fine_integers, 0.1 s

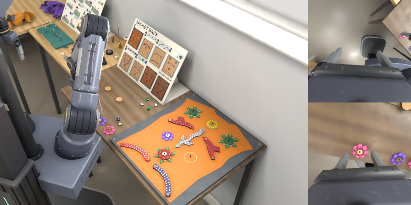R 374 -21 37, 0 0 -100, -30 -95 0, 68. L 340 301 259, 0 0 -100, 0 -100 0, 110. Base. Camera -645 -695 1086, 71 21 -68, 29 -96 0
37376,-2120,3704,-31046,4790,40,6824,33961,30089,25888,-31413,0,33,11000,0,0,0

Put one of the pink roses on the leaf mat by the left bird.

37382,-2158,3467,-31038,4789,43,6824,33967,30088,25887,-31406,-1,16,11000,5,-18,1
